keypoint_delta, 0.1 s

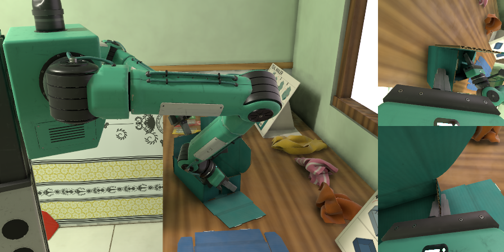R 139 647 1023, 68 69 24, 33 0 -94, 3. L -2 553 1224, 39 81 -43, 30 -56 -77, 0. Base. Camera 674, -1 38 93, 100 1 0

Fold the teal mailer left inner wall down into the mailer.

R499508500506494498503494507 L511504477516492488481529549 B500500500
